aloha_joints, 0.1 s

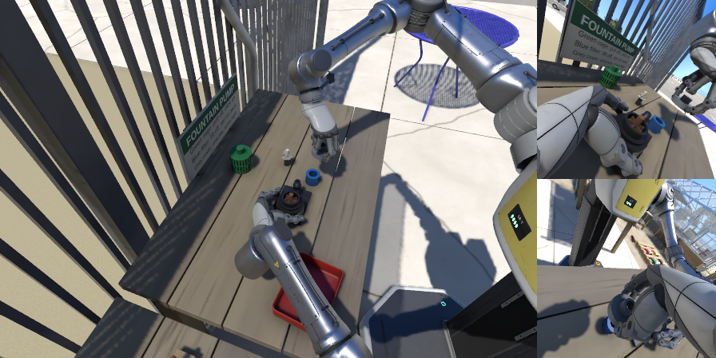R joints 96 82 -99 106 143 -72 -93, 514 -332 125, 0 0 -100, -50 87 0, 50, tips 13 17 134, 26 83 135, 7 83 135, -11 46 60. L joints 56 17 -48 76 107 -51 17, 604 -183 44, -66 -62 -42, -69 73 0, 94, tips 10 5 133, 25 -105 137, 7 -106 135, -11 -45 67. Torso joints 676. Camera 604 348 729, 7 -67 -74, -100 -9 -1
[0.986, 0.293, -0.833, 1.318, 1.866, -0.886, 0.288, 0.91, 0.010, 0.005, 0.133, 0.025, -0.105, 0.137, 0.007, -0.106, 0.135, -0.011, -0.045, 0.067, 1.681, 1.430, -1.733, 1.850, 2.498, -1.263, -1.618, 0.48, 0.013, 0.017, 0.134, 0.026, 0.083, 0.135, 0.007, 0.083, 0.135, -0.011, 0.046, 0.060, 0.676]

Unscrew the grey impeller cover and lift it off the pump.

[1.023, 0.324, -0.843, 1.357, 1.844, -0.884, 0.337, 0.94, 0.009, 0.005, 0.134, 0.026, -0.111, 0.136, 0.007, -0.106, 0.135, -0.011, -0.044, 0.071, 1.702, 1.618, -1.797, 1.974, 2.460, -1.055, -1.355, 0.34, 0.015, 0.053, 0.125, 0.024, 0.064, 0.131, 0.006, 0.067, 0.130, -0.011, 0.046, 0.060, 0.676]
